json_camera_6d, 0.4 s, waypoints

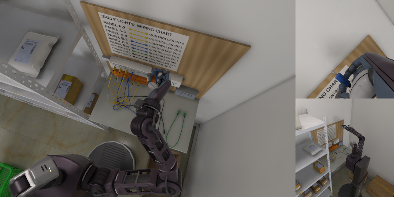R 29 -100 547, -28 -88 39, 96 -28 4, 2, tips 15 28 90, 16 48 91, 6 38 54, -9 35 48, -18 35 43. Base. Camera 1977, 1 -33 -94
{"arm": {"position": [0.029, -0.100, 0.547], "rotation": [-0.072, -0.381, -0.922, 0.958, -0.285, 0.042], "gripper": 0.002, "thumb": [0.015, 0.028, 0.090], "index": [0.016, 0.048, 0.091], "middle": [0.006, 0.038, 0.054], "ring": [-0.009, 0.035, 0.048], "little": [-0.018, 0.035, 0.043]}, "base": [0.000, 0.000, 0.000]}

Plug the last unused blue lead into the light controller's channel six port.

{"arm": {"position": [-0.035, -0.053, 0.654], "rotation": [-0.063, -0.647, -0.760, 0.937, -0.301, 0.179], "gripper": 0.000, "thumb": [0.015, 0.032, 0.089], "index": [0.016, 0.045, 0.089], "middle": [0.006, 0.038, 0.054], "ring": [-0.009, 0.035, 0.048], "little": [-0.018, 0.035, 0.043]}, "base": [0.000, 0.000, 0.000]}
